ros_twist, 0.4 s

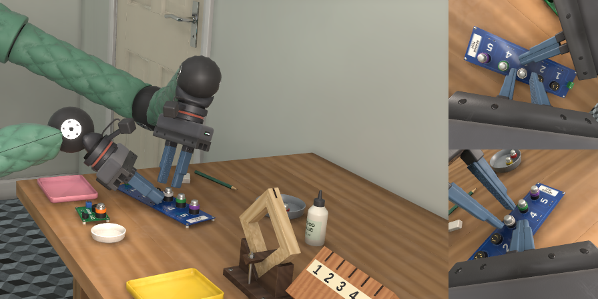R 843 351 21, 52 63 -58, 77 -63 0, 0. L 836 386 49, 8 -33 -94, -97 -25 0, 26. Camera 1938 -394 523, -74 61 -29, 62 78 7

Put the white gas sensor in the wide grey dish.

right_twist: {linear: {x: 0.000, y: 0.000, z: 0.000}, angular: {x: 0.00, y: 0.00, z: 0.00}}
right_gripper: {position: 0.000}
left_twist: {linear: {x: 0.001, y: 0.001, z: -0.023}, angular: {x: 0.00, y: 0.00, z: 0.00}}
left_gripper: {position: 0.026}
